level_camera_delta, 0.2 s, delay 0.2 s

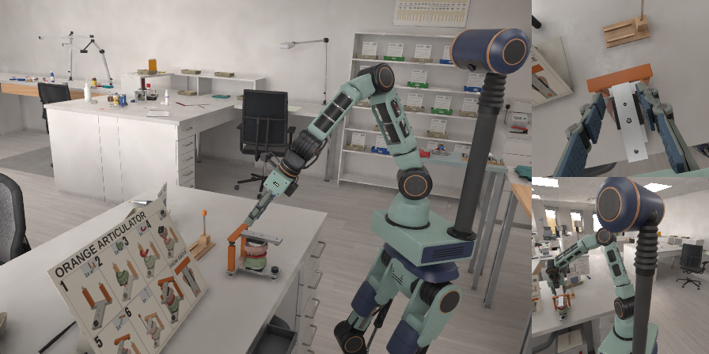R -10 510 1155, -48 86 18, 35 0 94, 48. Base. Camera 701, 2 32 95, 100 -5 0

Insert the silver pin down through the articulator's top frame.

R503488498500500500500 B500500500
